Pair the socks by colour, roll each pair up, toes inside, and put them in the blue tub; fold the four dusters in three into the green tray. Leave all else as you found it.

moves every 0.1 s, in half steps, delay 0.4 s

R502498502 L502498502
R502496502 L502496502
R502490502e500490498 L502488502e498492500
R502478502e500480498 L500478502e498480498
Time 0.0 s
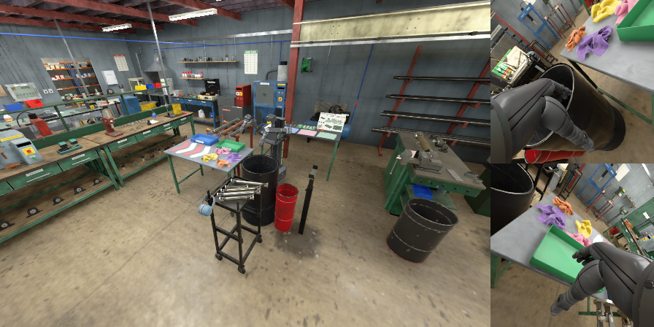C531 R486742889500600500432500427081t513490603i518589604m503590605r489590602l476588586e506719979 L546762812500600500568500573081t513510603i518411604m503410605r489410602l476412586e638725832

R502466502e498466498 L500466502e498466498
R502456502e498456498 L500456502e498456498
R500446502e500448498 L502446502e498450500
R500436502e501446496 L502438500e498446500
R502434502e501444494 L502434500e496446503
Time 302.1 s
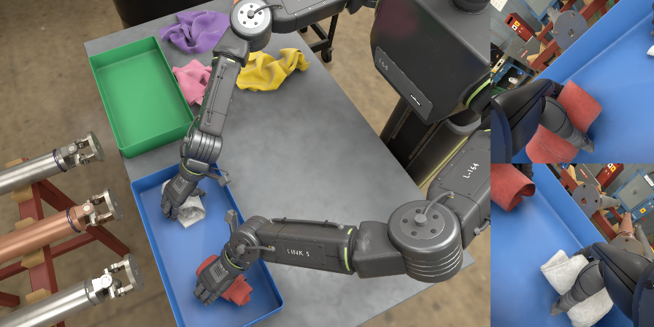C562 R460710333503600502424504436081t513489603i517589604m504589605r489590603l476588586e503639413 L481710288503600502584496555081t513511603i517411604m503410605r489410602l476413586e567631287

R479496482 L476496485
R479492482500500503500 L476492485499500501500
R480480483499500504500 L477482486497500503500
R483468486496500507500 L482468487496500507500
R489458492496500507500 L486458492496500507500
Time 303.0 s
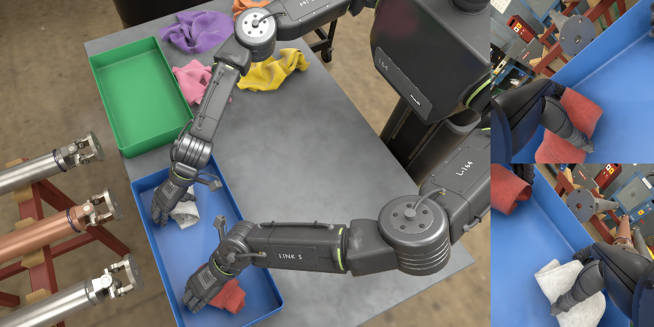C562 R454707328501600501424502436081t513489603i517589604m504589605r489590603l476588586e505640407 L475707284501600500584499555081t513511603i517411604m503410605r489410602l476413586e564633290

R506452506496500504500 L504450504496500504500
R509454508496500504500 L510454507496500504500
R513456513 L514458508497500503500
R517460514497500503500 L518460513
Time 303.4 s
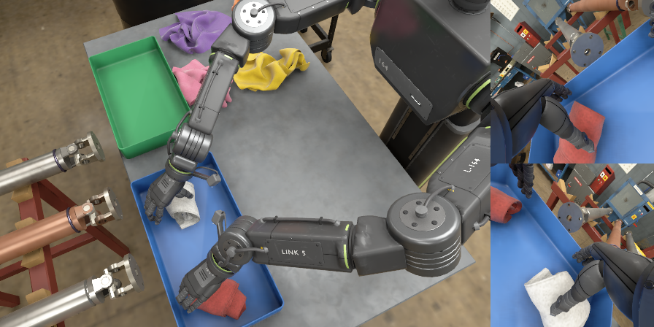C562 R453698327497600498424497436081t513489603i517589604m504589605r489590603l476588586e504635409 L474698283497600498584504555081t513511603i517411604m503410605r489410602l476413586e565627288

R520464517 L523464514497500503500
R521470518499500501500 L524468515
R520474517499500501500 L521474515
R516482513499500501500 L516482510
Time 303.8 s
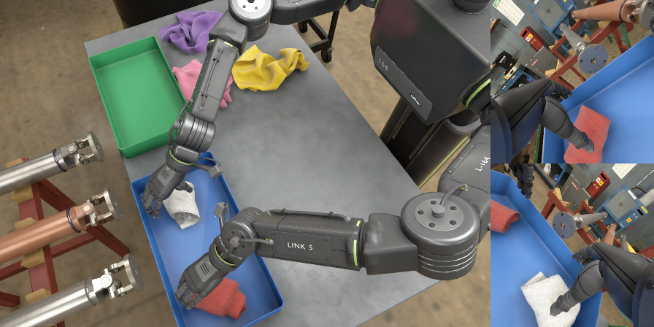C562 R454691328495600496424493436081t513489603i517589604m504589605r489590603l476588586e502630413 L475691284494600496584507554081t513511603i517411604m503410605r489410602l476413586e567622286

L509492506501500501500
hold
hold
hold
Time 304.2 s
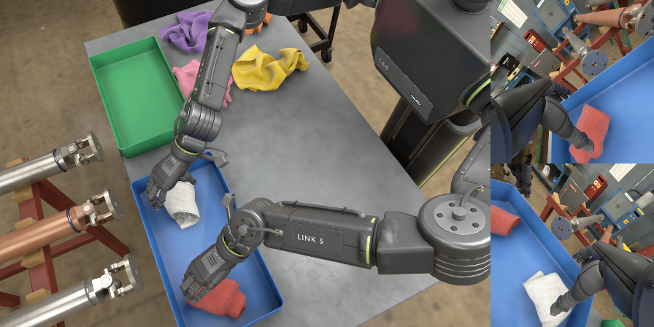C562 R458686331493600495424492436081t513489603i517589604m504589605r489590603l476588586e501626418 L478685286493600495583509554081t513511603i517411604m503410605r490410602l476413586e571619284

hold
B498498500
B492492500
R501498504 B482483500
B472474500
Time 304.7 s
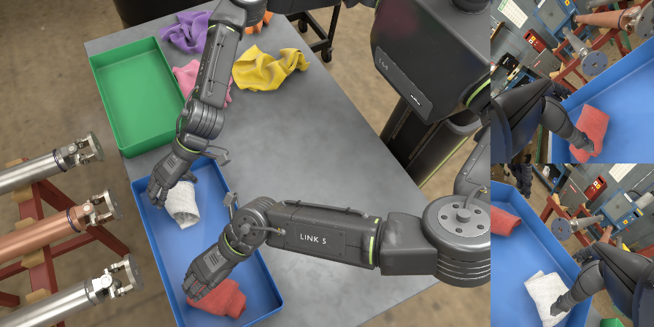C562 R458685331493600494424491436081t513489603i517589604m504589605r489590603l476588586e500625419 L479685286493600495583509554081t513511603i517411604m503410605r489410602l476413586e572618283

L504490513497500500500 B464466499
B458461499
L501498504 B454457499
B453456500
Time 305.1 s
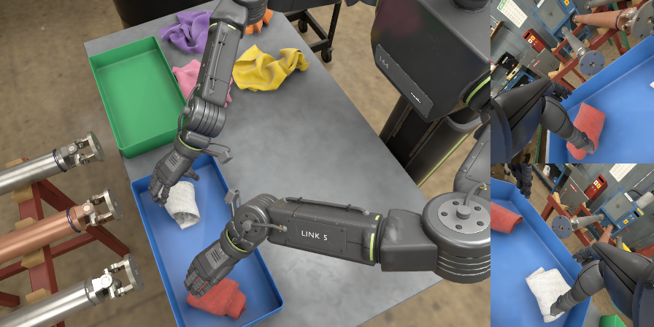C562 R459686334494600495424492436081t513489603i517589604m504589605r489590603l476588586e502625424 L480686290493600496583508555081t513511603i517411604m503410605r490410602l476413586e574618288

B455457500
B458461499
B464467499
B472474500
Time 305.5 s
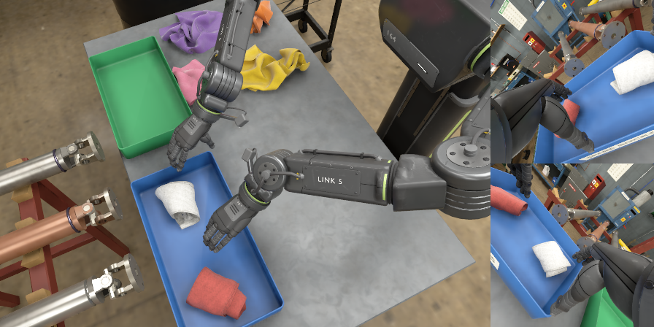C562 R468685358493600494424491436081t513489603i517589604m504589605r489590603l476588586e511625446 L489685313493600495584509554081t513511603i517411604m503410605r490410602l476413586e582618310

B482482500
B492492500
hold
hold
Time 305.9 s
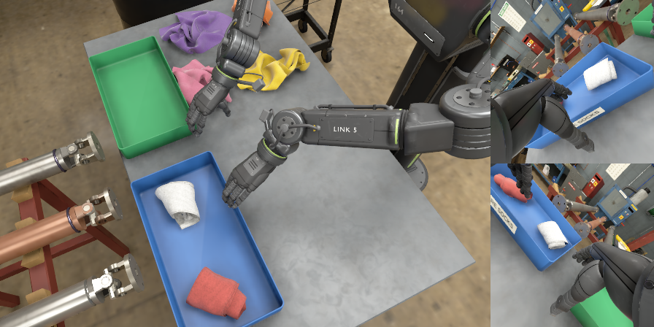C562 R477685381493600494424491436081t513489603i517589604m504589605r489590603l476588586e520625468 L498685336493600494584509554081t513511603i517411604m503410605r489410602l476413586e590618332

hold
hold
hold
hold
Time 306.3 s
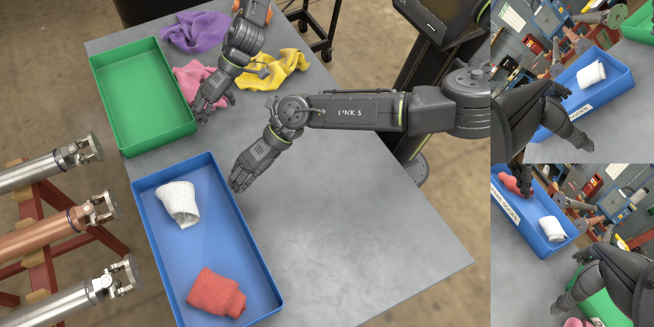C562 R479685387493600494424491436081t513489603i517589604m504589605r489590603l476588586e522626474 L500685342493600495584509554081t513511603i517411604m503410605r490410602l476413586e592618339

hold
hold
hold
hold
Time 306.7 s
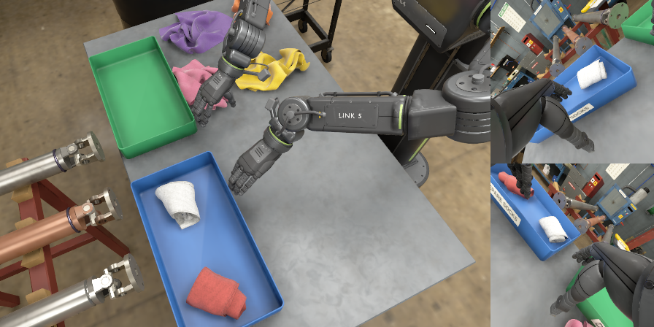C562 R479685386493600494424491436081t513489603i517589604m504589605r489590603l476588586e522625474 L500685342493600495584509554081t513511603i517411604m503410605r489410602l476413586e593618338

hold
R512490525500498500500t500510501i500495501m500495500r500495500l500496502 L513494518500508500500t500490501i500505501m500505500r500505500l500504502
R520482548501498499500t500515501i500490501m500489500r500490500l500492504 L523492534501516499500t500484501i500510501m500511500r500511500l500508504
R532474570503496497500t500515501i500489500m500488500r500489500l500492504 L534488551501522496500t500485501i500513501m500512500r500512500l500510505
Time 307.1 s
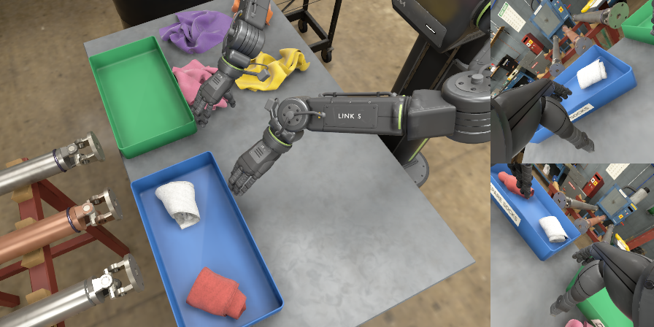C562 R479685386493600495424491436081t513489603i517589604m504589605r489590603l476588586e522625474 L500685342493600495584509554081t513511603i517411604m503410605r489410602l476413586e593618338

R536472583503496497500t500513500i500492499m500488500r500490499 L539488558501526496500t500487500i500512500m500512500r500512500l500511503
R539470592504496496500t500512500i500492499m500488500r500489500l501493503 L540488565501528496500t500488500i500511500m500512500r500512500l500512501
R540474599504494496500t500506500i500488500m500488500r500489500l500491502e504474596 L542490569501532496500t500494500i500511500m500512500r500512500l500505500e518484490
R542474606504494496500t500502500i500497500m499500500r500493500l500491501e509474602 L542492575503534494500t500495500i500504500m500505500r500505500l500504500e514482494
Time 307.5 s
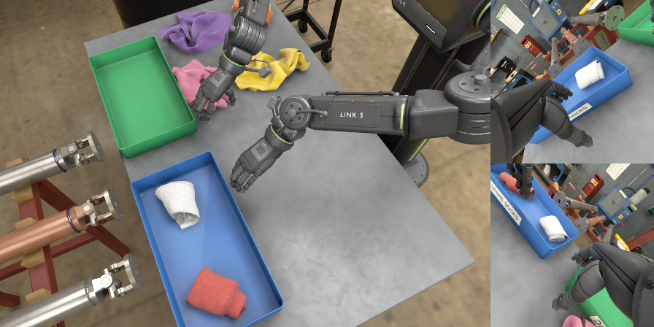C562 R480684389493600495424492435073t513498604i517583606m504584605r489585603l476584588e521624478 L501685344493600495586509551073t513502604i517417605m503416605r490415602l477418589e594617337

R545478611504494493500t500507499i500498500m500501500r500495500l500493500 L543492576503536494500i500505500m500505500r500505500
R545480617504494493500t500501500i500498500m500497500r500498500l500500499 L542492580503538494500t500496500i500502500m500501500l500503500
R545486620506494494500t500501500i500498500m500498500r500497500l500497500 L542494583501538493500t500499500m500502500r500502500l500501500
R546490621506494494500t500507499i500494499m500496499 L537496585503538491500t500497500i500503500m500502500r500501500
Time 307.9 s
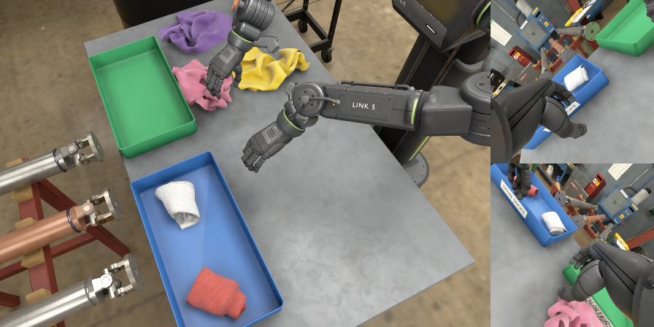C562 R486679404495600496426493434044t513512604i517570605m504569605r489570602l477574592e520620494 L508683354494600497593507536043t513488604i517432606m503431605r490431602l477432592e598615335

R546494624506494494500t500501500i500497500m500497500 L536498586503538491500t500501500i500501500m500501500
R546500624506492494500t500505500i500497500e556510614 L533500586501538493500t500501500e486488514
R546504624506492494500t500496501i500500501e566516613 L532502585501536493500
R543510621504492496500e573524605 L528504583500534494500
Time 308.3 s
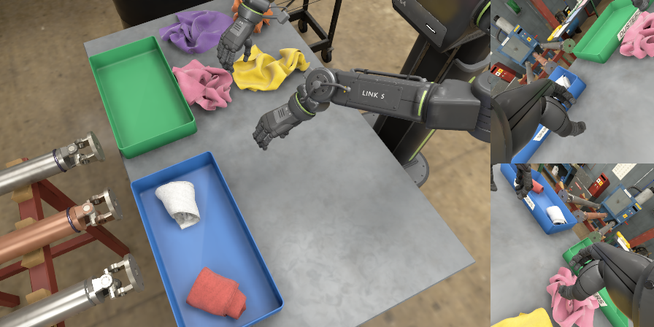C562 R494676423497600498428496431039t513515604i517567605m503567605r489566602l477569591e524617514 L515682368497600498599503515037t513484604i517436606m503435605r490436602l477434592e600612334

R541514618504494496500 L525504580500532494500
R539520611504494496500 L520506576500530494500
R538522607504494496500 L519508572499530493500
R535524599504494496500 L516510566499528493500
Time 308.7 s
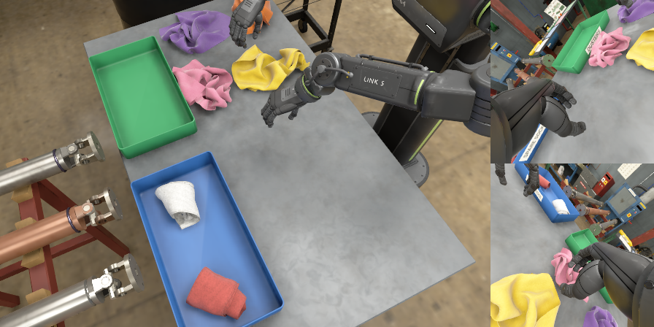C562 R501676444500600500431500428032t513518604i517563605m503564605r489564602l477566592e533619534 L520682382501600499600499493036t513485604i517437606m503436605r490436602l477434592e598611336

R532526593504494496500 L513510564500526494500
R529526585 L510510558501524496500
R525524572503496497500 L509510548500520497500
R517516548 L507506532500514497500
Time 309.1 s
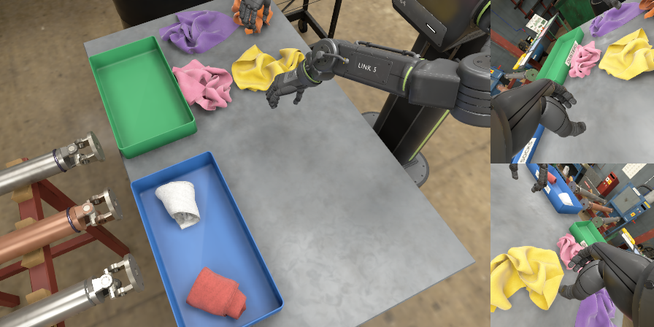C562 R507678464501600502433502426036t513515605i517563606m503564605r489564602l477566592e548626551 L524683396505600498597495475036t513485604i517437606m503436605r490436602l477434592e593610340

hold
hold
hold
hold
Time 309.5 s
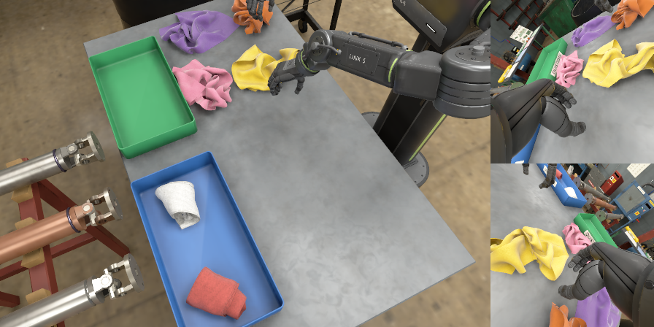C562 R512683479503600503435504424036t513515605i517563606m503564605r489564602l477566592e563632561 L526685406507600497592492461036t513485604i517437606m503436605r490436602l477434592e588611344

hold
hold
L504498496
R503498497
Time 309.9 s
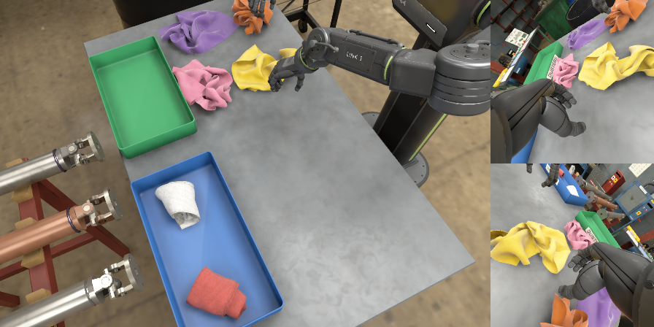C562 R513684482503600504436505423036t513515605i517563606m503564605r489564602l477566592e566633562 L526685408508600496590491458036t513485604i517437606m503436605r490436602l477434592e587611345

hold
hold
hold
R510498493499490501500t500504500i500496500m500497500r500497500l500498500
R518500487499480501500t500504499i500497499m500499499r500495500l500495500
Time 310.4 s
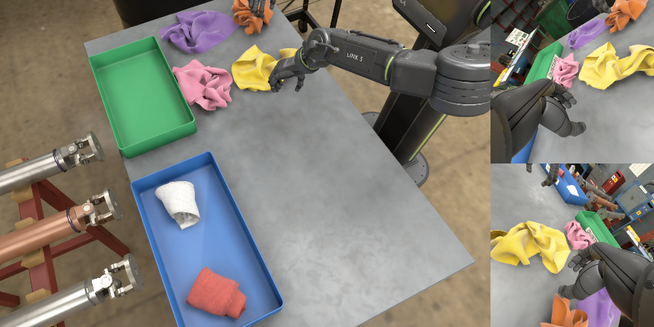C562 R513684482503600504436505423036t513515605i517563606m503564605r489564602l477566592e565633562 L526685408508600496590491458036t513485604i517437606m503436605r490436602l477434592e587611345

R524504481496472501500t500510498i500494498m500498499r500496500
R528508477496468501500t500501500i500498500m500500501
R530514476494464503500t500506499i500496500m500498500
R532518473494460503500t500498501i500501501m500499501
R534524471494458503500m500498500
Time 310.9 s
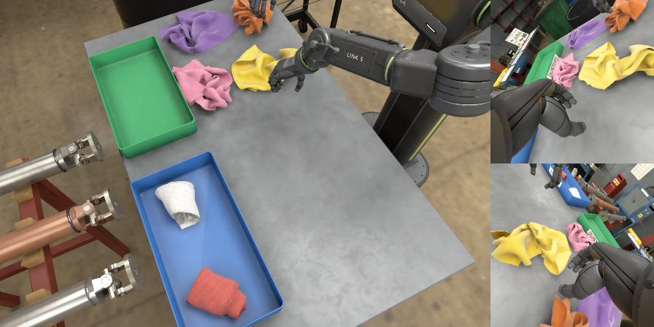C562 R514684481503600503440504420031t513517605i517561606m503562605r489562602l477564592e565633562 L526685408508600496590491458036t513485604i517437606m503436605r490436602l477434592e588611345

R535528470493456501500
R537532469493454501500
R538536470493452501500t500499500m500499500
R538538470494452503500
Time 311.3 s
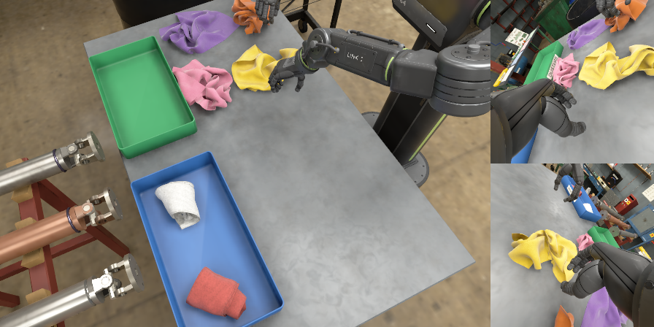C562 R519687477501600501461501408025t513522604i517558605m503561605r490560602l477561592e564632561 L526685408508600496590491458036t513485604i517437606m503436605r490436602l477434592e588611345

R537538469493454501500
R537542469493456501500
R537546469494458500500
R531550474494462500500
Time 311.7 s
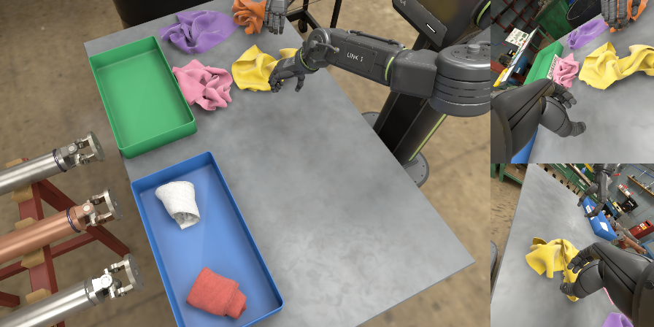C562 R524692472500600497484497401027t513520605i517559606m503560605r490560602l477561592e561632560 L526685408508600496590491458036t513485604i517437606m503436605r490436602l477434592e587611345

R524552479494466500500
R515554487497478500500
R510550490
R507536496
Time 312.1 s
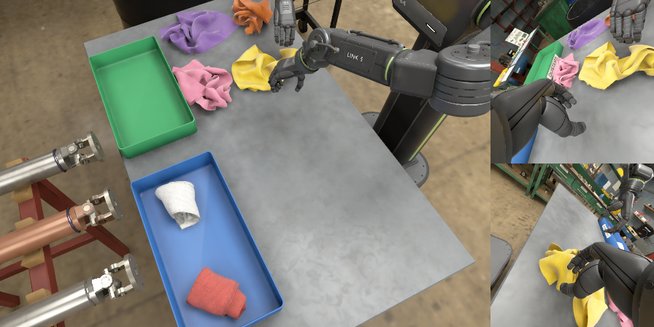C562 R530699467500600494511494401027t513519605i517559606m503559605r490560602l477561592e554631556 L526685408508600496590491458036t513485604i517437606m503436605r490436602l477434592e587611345

hold
hold
hold
R501498499500500500500i501500500
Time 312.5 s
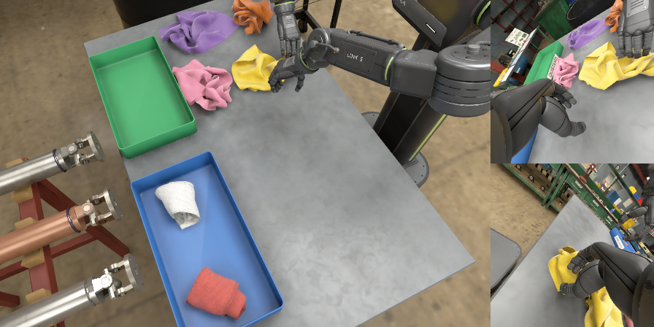C562 R533709464502600492526492404027t513519605i517559606m503559605r490560602l477561592e547633550 L526685408508600496590491458036t513485604i517437606m503436605r490436602l477434592e587611345

hold
hold
hold
R503500500
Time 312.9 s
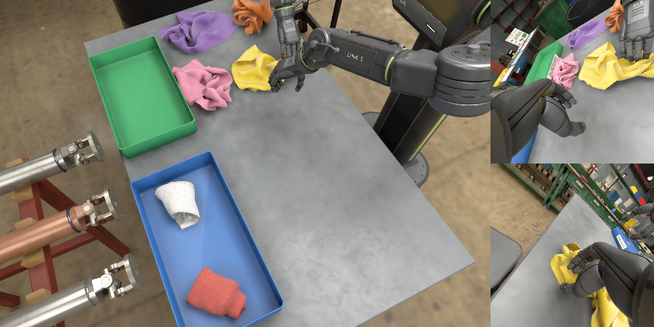C562 R534711464502600492526492404027t513519605i517559606m503559605r490560602l477561592e546633550 L526685408508600496590491458036t513485604i517437606m503436605r490436602l477434592e587611345

R503502500
R503504500
Ri499500499
R501504499
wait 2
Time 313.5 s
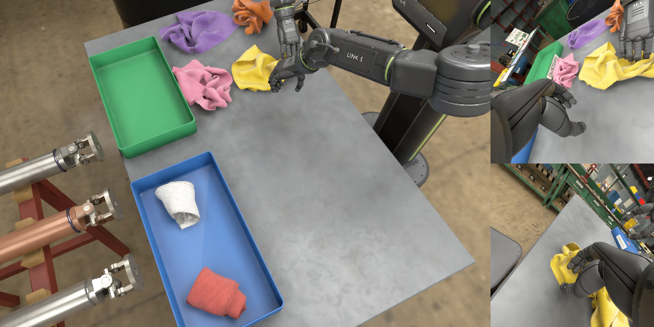C562 R533711464502600492526491404027t513519605i518559606m503559605r490560602l477561592e546633550 L526685408508600496590491458036t513485604i517437606m503436605r490436602l477434592e588611345

hold
Ri500500501
hold
R504502499
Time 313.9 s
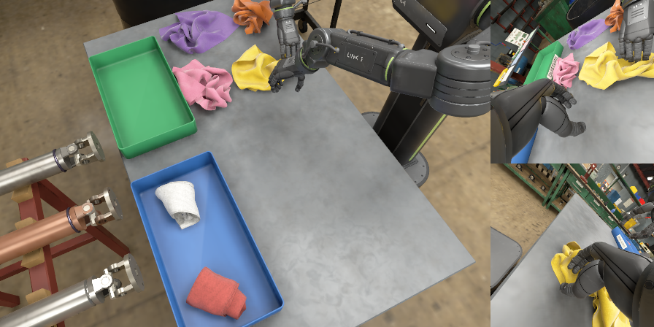C562 R533712463502600492526491404027t513519605i517559605m503559605r490560602l477561592e546634549 L526685408508600496590491458036t513485604i517437606m503436605r490436602l477434592e587611345

hold
hold
Ri501501500
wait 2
Rt500505500i500496500m500495500r500495500l500495500
R503502500
R503504500t500505500i500496500m500495500r500495500l500495500
Rt500505500i500495500m500494500r500495500l500495500
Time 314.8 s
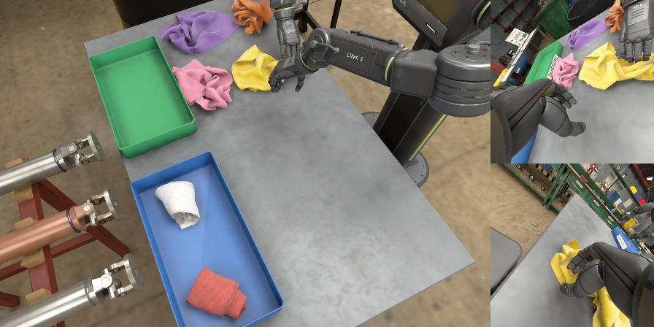C562 R533712463502600491526491404027t513519605i518559605m503559605r490560602l477561592e546634549 L526685408508600496590491458036t513485604i517437606m503436605r490436602l477434592e587611345

Rt500505500i500495500r500495500l500494500
R501502501t500505500i500497500m500494500r500495500l500494500
R501504501t500506500i500500499m500494500r500494500l500494500
Rt500506499m500494499r500494500l501494500
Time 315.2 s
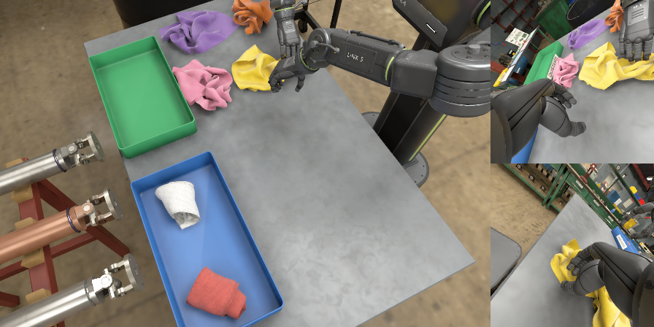C562 R534712463502600491526491404019t513524605i518557605m503554606r490554602l477556592e546634549 L526685408508600496590491458036t513485604i517437606m503436605r490436602l477434592e587611345

Rt500507500m500494500r500494500l501494500
R503502500t500506500i500501501m500494500r500494500l500494500
Rt500506500m500494500r500494500l500495500
Rt500509499m500499499
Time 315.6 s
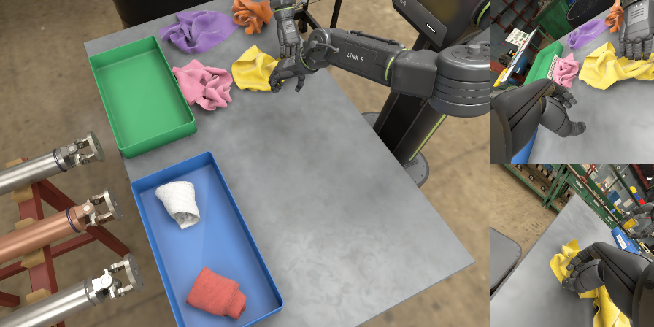C562 R534712463502600491526491404008t513530605i518556605m503546606r489546603l476547592e546634549 L526685408508600496590491458036t513485604i517437606m503436605r490436602l477434592e587611345

Rt500509497i500498499m500495497r500502499l501502500
Rt501515495i500494499m501493497r500503499
Rt502521492i500490497m501489496r500501500l500501500
Rt502522492
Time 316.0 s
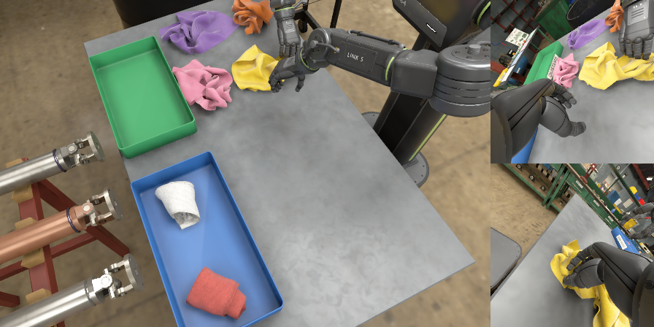C562 R534712463502600491526491404006t512532606i518556606m503544607r489540603l476541592e546634549 L526685408508600496590491458036t513485604i517437606m503436605r490436602l477434592e587611345

Ri499491498
hold
hold
hold
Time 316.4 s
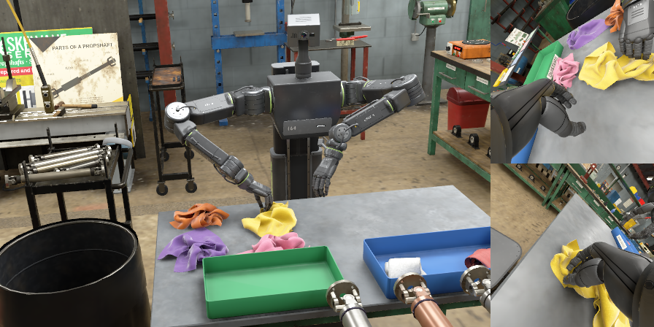C522 R507725704509600499599491494003t513533606i518554605m503544607r489541602l477543592e429647743 L557698679506600506568491572036t513485604i517437606m503436605r490436602l477434592e636624717

hold
hold
hold
R499502502
hold
R501504503
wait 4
R499490502
R497478501500502500500
R496464500500504500500
R494454499500506500500t499514494
R487450498500510500500
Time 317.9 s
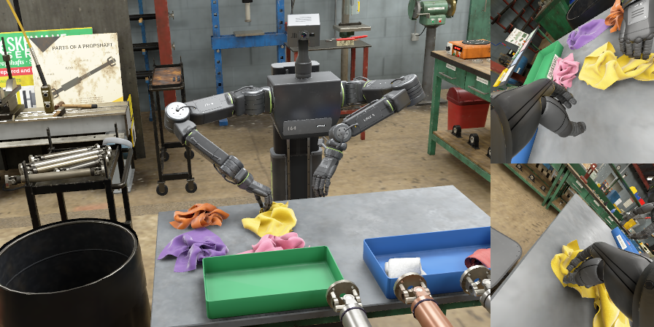C522 R507725704509600499599491494003t513534606i517554606m502544607r489541602l477542592e429647743 L557698679506600506568491572036t513485604i517437606m503436605r490436602l477434592e636624717

R484450497500514500500
R478452494500516500500
R475456492502518501500
R475460492500516500500
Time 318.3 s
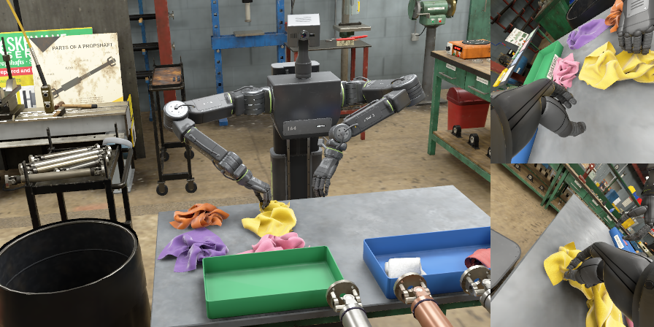C522 R506720704509600499599491492000t515541604i517553605m503541606r489541602l477542592e428646746 L557698679506600506568491572036t513485604i517437606m503436605r490436602l477434592e636624717

R478468491500514500500
R485478495
hold
hold
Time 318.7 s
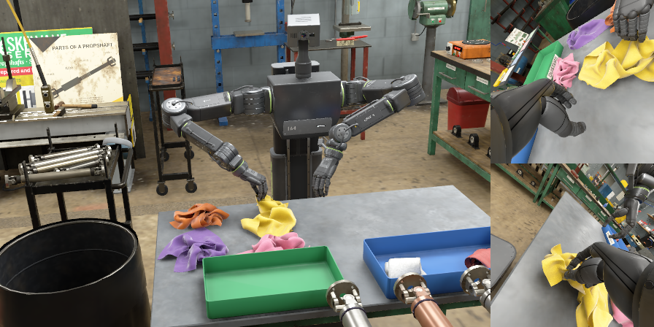C522 R502712702509600498598491483000t515541604i517553605m503541606r489541602l477542592e425645753 L557698679506600506568491572036t513485604i517437606m503436605r490436602l477434592e636624717

hold
hold
hold
R499498502499502497500 L494502522496506505500t500499500i500501500m500501500r500501500l500501500e504500502
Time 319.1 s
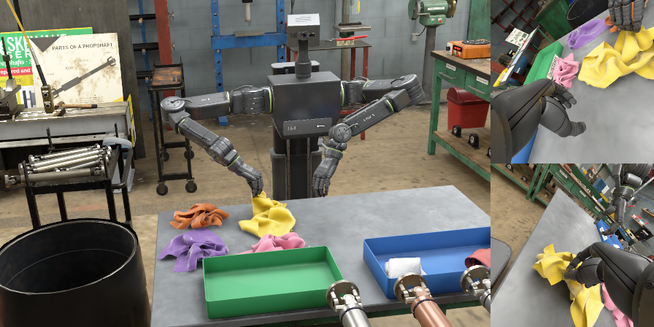C522 R499708701509600498597491477000t515541604i517553605m503540606r489541602l477542592e424645757 L557698679506600506568491572036t513485604i517437606m503436605r490436602l477434592e636624717

R497498501499502493500 L486506542493512510500e513508504
R496498500498502490500 L477512560489518514500l500501500e518518504
R496496500497502488500 L471516568488522516500
R496496500495504487500 L467522573487526518500
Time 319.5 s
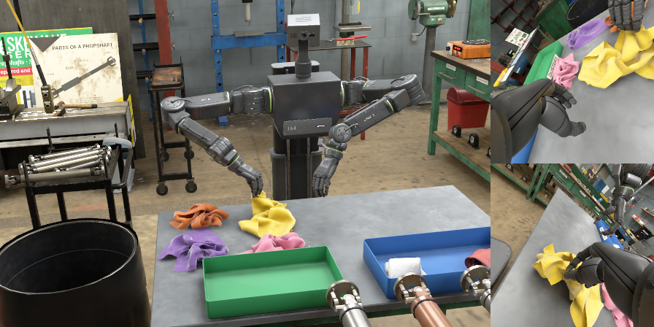C522 R499708701509600498597491477000t515541604i517553605m503540606r489541602l477542592e424645758 L557698679506600506569491572036t513485604i517437606m503436605r490436602l477434592e636624718

R494496499496504485500 L460524572486528520500
R493496496496504485500 L457530570485530522500
R493496496495504482500 L452534566485532522500
R492496498495504482500 L448538561486532524500
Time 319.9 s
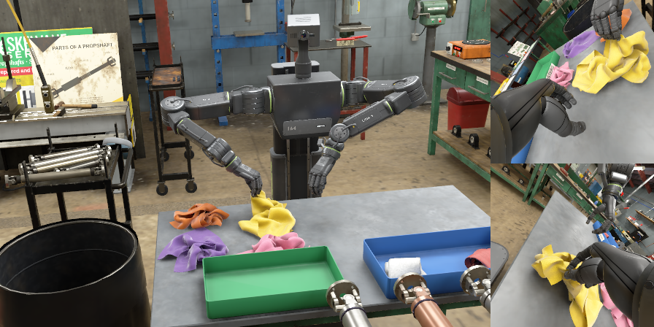C522 R498708701514599497596486476000t515541604i517553605m503540606r489541602l477542592e424645759 L553700687500600500575500566034t513484604i517438606m503437605r490437602l477435592e639627718

R492494498494504481500 L443540557488530525500
R489494499494504481500 L440542551490528526500
R490494497494504481500 L439546544490524524500
R492496498494504484500 L445550531491522522500
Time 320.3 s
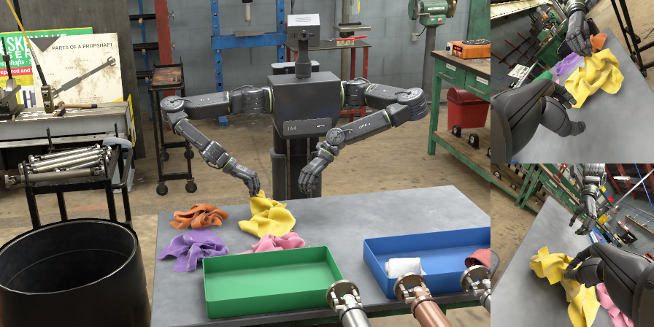C522 R497707700523597494594477475000t515541604i517553605m503540606r489541602l477542592e423646762 L545705698488599493584514551034t513484604i517438606m503437605r490437602l477435592e641639718

R493496496495504487500 L454552517493516519500
R496496498496502489500 L467554508495510515500
L479552503497504512500
L488536501
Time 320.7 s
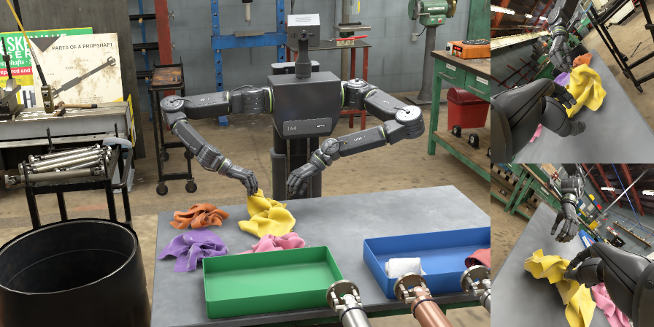C522 R495706699535593490589464473000t515541604i517553606m503540606r489541602l477542592e423646766 L533713708470595489589531533034t513484604i517438606m503437605r490437602l477435592e638659718

R501498503 L496518500498500504500
L499504502
hold
hold
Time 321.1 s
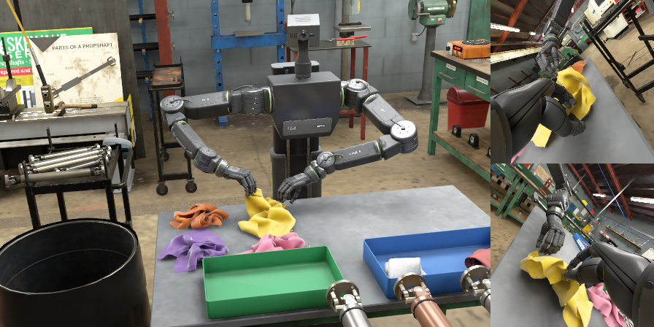C522 R495706698540591488587458473000t515541604i517553606m503540606r489541602l477542592e423647767 L527721709462592489588539527034t513484604i517438606m503437605r490437602l477435592e636669720

hold
R502498501 Lt500495500i501506500m500505500r500505500l500504500
L499500502500502500500
L497500501i500506500m500505500r500505500l500504500
L496502500t500496500i500506500m500505500r500505500l500505500
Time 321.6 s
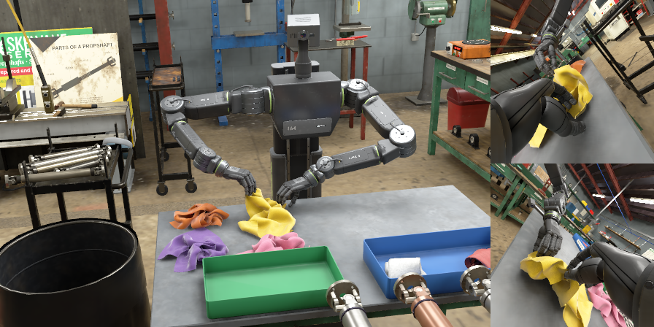C522 R494706699540591488587458473000t515541604i517553606m503540606r489541602l477542592e423647767 L526724709461591488587541527034t513484604i517438606m503437605r490437602l477435592e636672721

L496502498t500496500i500506500m500505500r500505500l500505500
L496502498t500496500i500507500m500505500r500505500l500505500
Lt500496500i500507500m500505500r500505500l500506500
L497502501t500496500i500507500m500505500r500505500l500506500
